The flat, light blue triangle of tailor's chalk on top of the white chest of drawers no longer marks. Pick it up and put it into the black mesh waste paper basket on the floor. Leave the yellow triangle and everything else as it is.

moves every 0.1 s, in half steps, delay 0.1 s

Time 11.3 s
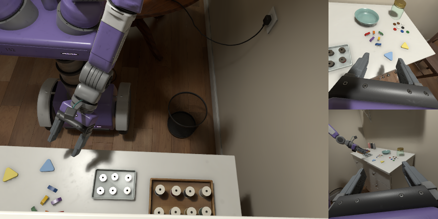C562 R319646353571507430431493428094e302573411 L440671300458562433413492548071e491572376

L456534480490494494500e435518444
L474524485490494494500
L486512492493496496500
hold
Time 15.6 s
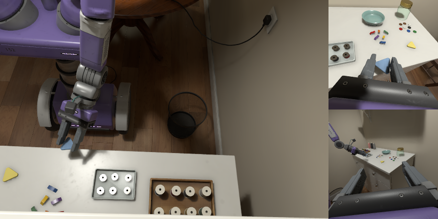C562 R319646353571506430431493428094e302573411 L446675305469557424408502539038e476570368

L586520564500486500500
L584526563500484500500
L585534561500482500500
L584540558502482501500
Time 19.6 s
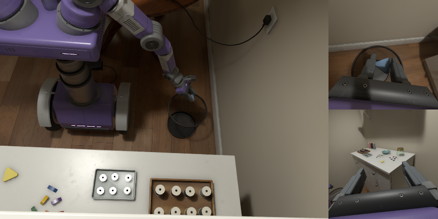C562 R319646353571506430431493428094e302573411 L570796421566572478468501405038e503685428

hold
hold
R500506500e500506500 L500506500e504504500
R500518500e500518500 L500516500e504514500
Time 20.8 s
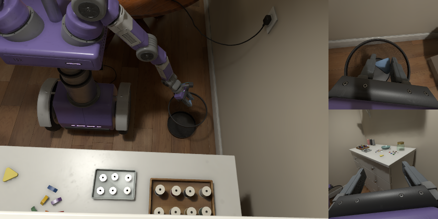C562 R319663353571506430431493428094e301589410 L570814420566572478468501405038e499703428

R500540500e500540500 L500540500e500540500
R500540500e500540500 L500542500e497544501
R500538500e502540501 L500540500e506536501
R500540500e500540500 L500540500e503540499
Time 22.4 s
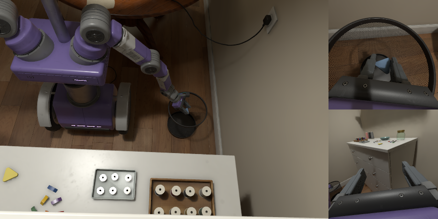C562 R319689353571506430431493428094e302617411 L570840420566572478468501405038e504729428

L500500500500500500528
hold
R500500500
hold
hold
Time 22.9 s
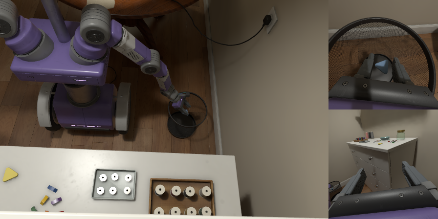C562 R319689353571506430431493428094e302617411 L570840420566572478468501405055e504729428

hold
L500500500500500500528
L497488501
L492472502
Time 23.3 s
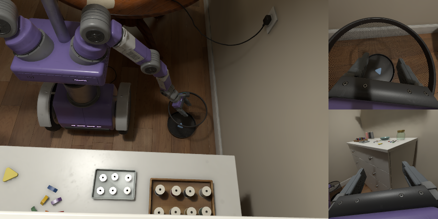C562 R319689353571506430431493428094e302617411 L570840420566572478468501405080e504729428

L486452504
L479436504
L475422509
L468416512
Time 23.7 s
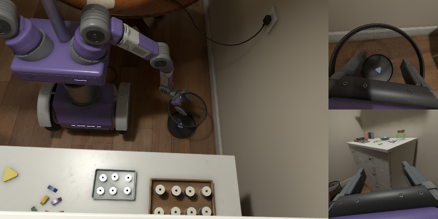C562 R319689353571506430431493428094e302617411 L567830421566572478468501405094e516715430

L468422512
L472434510
L478452506
L484466505
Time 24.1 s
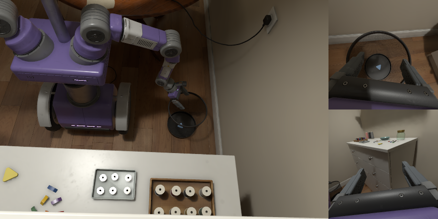C562 R319689353571506430431493428094e302617411 L561814423566572479468501405094e525697431

L489482503
hold
L500500500
hold
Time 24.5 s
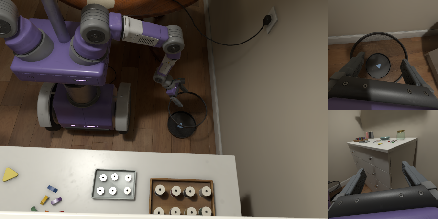C562 R319689353571506430431493428094e302617411 L558809424566572479468501405094e527692432

hold
hold
hold
hold
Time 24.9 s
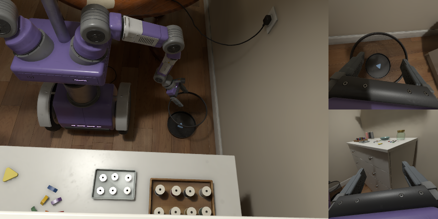C562 R319689353571506430431493428094e302617411 L558809424566572478468501405094e527692432

hold
hold
hold
hold
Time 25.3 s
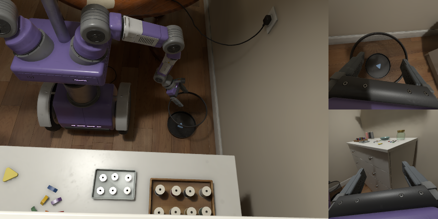C562 R319689353571506430431493428094e302617411 L558809424566572478468501405094e527692432

done
